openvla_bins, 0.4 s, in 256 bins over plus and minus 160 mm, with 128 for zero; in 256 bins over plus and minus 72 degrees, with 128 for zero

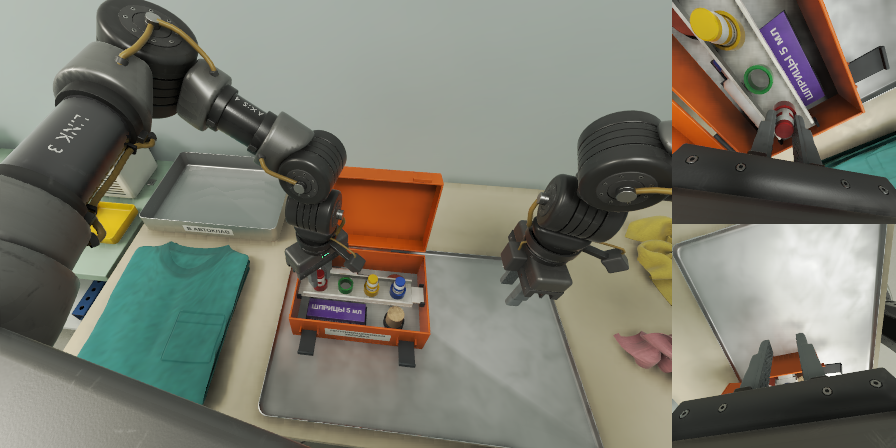R 304 113 569, 0 64 77, -11 77 -63, 31. L -34 108 673, 0 64 77, -79 48 -39, 21. Base. Camera 685, 0 -64 -77

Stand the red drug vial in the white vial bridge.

128 128 128 128 128 128 72 128 128 128 128 128 128 83 128 128 128
